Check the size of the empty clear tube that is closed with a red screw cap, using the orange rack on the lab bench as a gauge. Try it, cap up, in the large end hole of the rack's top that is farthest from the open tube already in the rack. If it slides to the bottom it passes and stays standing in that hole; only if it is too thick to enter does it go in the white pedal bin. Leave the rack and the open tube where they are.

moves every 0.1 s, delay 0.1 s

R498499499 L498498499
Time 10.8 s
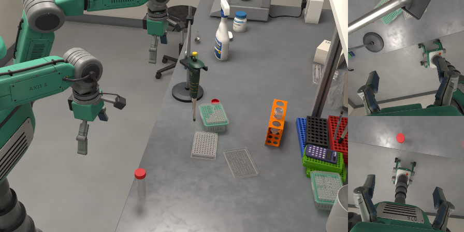C540 R453677436500600500475500403116e389617380 L492670533500600500475500403116e414615498

R498497499 L498496499
R499492499e503495501 L498492499e503495501
R499486499e503488501 L499485499e503487500
R498480499e503482501 L499479499e503482501
R498476499e502481501 L498475499e503481501
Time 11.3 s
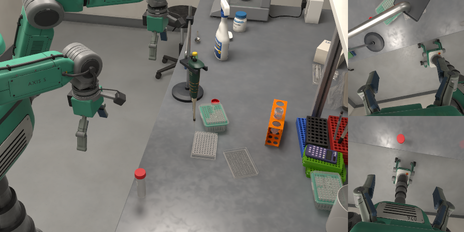C540 R453671436500600500475500403116e389612380 L493664533500600500475500403116e414610498

R498473499e502481502 L498472500e502480502
R498475499e502481501 L498475499e503481502
R499478500e503481501 L498479499e503481501
R499479499e503481501 L499479499e503481500
R499479499e502481501 L499478499e503481501
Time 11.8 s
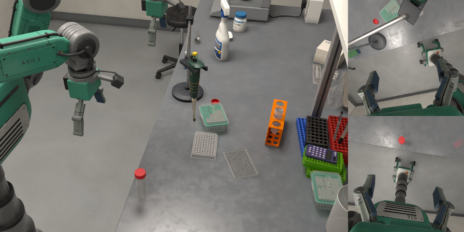C540 R453659436500600500475500403116e388600380 L492651533500600500475500403116e414598499

R498479499e502481501 L498478499e503481501
R498478499e503481501 L498478500e503481501
R498478499e503481500 L498478500e503481500
R498478499e503481500 L499478499e503481501
R499479499e503481501 L499478498e503481501
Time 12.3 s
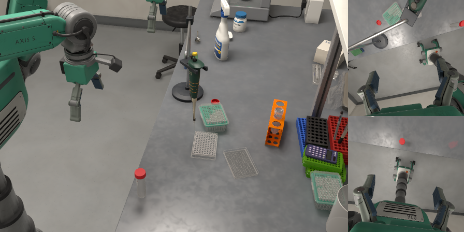C540 R453647436500600500475500403116e388589380 L492640533500600500475500403116e414587499

R499479499e503481501 L498478499e503481501
R498479499e503481501 L498479499e503481500
R498481499e503481500 L498480499e503481500
R498485499e504483500 L498485499e504482499
R498492499e504490500 L498491499e504490500
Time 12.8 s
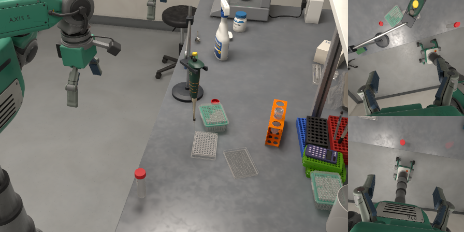C540 R453637436500600500475500403116e389578380 L492630533500600500475500403116e414576498

hold
hold
hold
hold
L496504494500501498460
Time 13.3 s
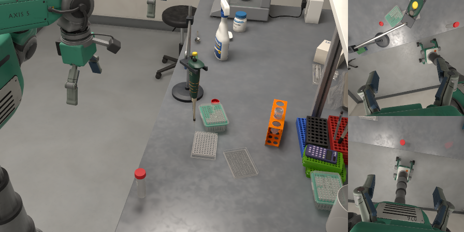C540 R453637436500600500475500403116e389577380 L492630533500600500475500403116e414575498

L493513487499502497500
L489521478498502495500
L487528472497503493500
L485533468497504492500
L484536467496504492500e477495495
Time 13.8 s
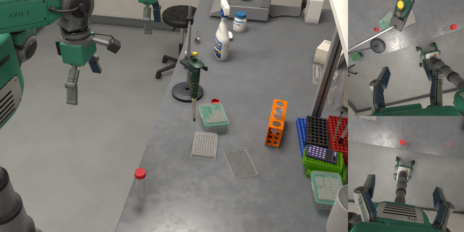C540 R453637436500600500475500403116e389577380 L488644521510599496470499405076e404574490

L484537466496504491500e477490510
L484537466496505491500e481489517
L483537466496505491500e487491516
L484537466496505491500e493495509
L485537465496505491500e499500502
